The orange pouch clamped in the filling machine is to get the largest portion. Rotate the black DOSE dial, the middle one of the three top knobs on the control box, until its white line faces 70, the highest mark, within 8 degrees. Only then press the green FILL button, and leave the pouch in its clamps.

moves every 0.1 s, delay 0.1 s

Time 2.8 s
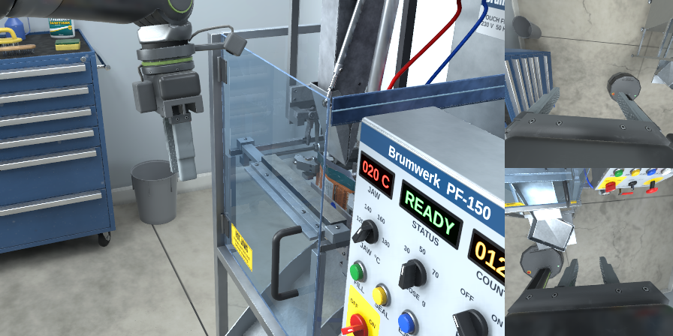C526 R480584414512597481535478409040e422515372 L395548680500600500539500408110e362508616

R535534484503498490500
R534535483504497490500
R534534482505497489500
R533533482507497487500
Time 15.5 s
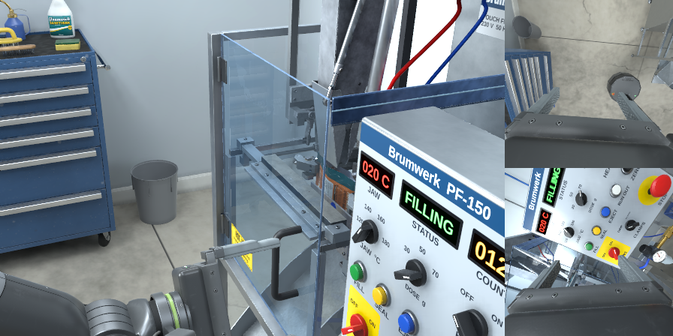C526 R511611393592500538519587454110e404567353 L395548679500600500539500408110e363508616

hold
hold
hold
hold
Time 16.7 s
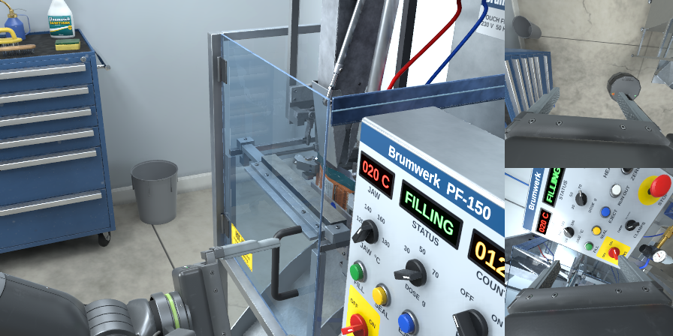C526 R511611393592500538519587454110e404567353 L395548679500600500539500408110e363508616

hold
hold
hold
hold
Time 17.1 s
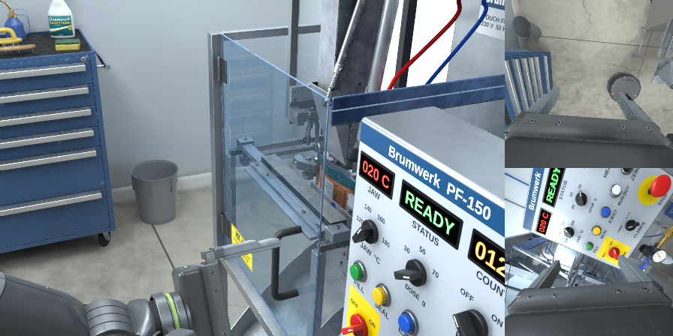C526 R511611393592500538519587454110e404567353 L395548679500600500539500408110e363508616

hold
hold
hold
hold
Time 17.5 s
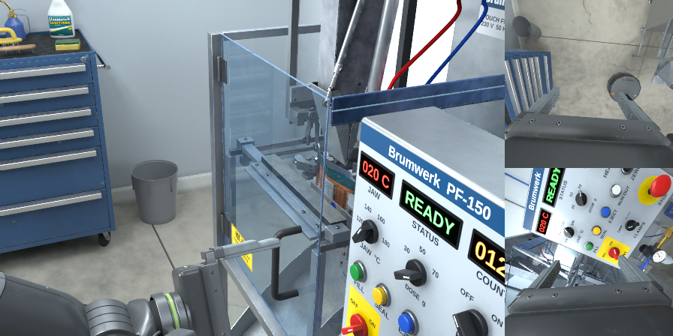C526 R511611393592500538519587454110e404567353 L395548679500600500539500408110e363508616

hold
hold
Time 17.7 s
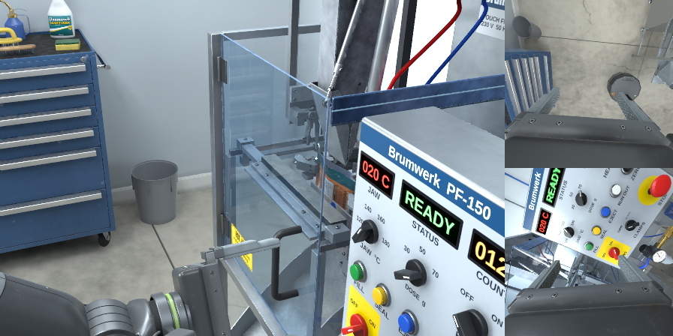C526 R511611393592500538519587454110e404567353 L395548679500600500539500408110e363508616

hold
hold
hold
hold
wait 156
done
